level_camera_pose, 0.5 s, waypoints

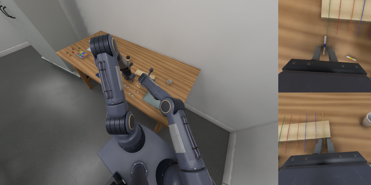R 107 680 590, 32 75 58, 88 0 -48, 16. L -81 685 602, 13 97 22, 87 0 -50, 26. Camera 699, 0 83 56, 100 0 0
R527670398532575558588500452016 L480671401513597522587500450026

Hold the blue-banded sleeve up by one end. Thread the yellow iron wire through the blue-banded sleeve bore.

R527670398531576557588500452000 L480671401513597523586500450000
